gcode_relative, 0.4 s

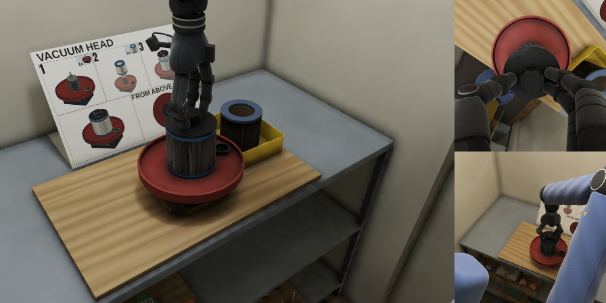R 743 -8 234, -1 -1 -100, 59 -81 0, 47, tips 0 -36 176, 15 34 178, -15 34 178. Base. Camera 116 386 679, 63 -50 -59, -59 -80 5

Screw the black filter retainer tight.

G91 G1 X0.4 Y-0.9 Z0.2 A-0.1 B0.1 C0.3 S42.5
M100 (thumb) 0.0 4.1 0.0
M100 (index) 0.0 -5.1 0.0
M100 (middle) 0.0 -3.5 0.1
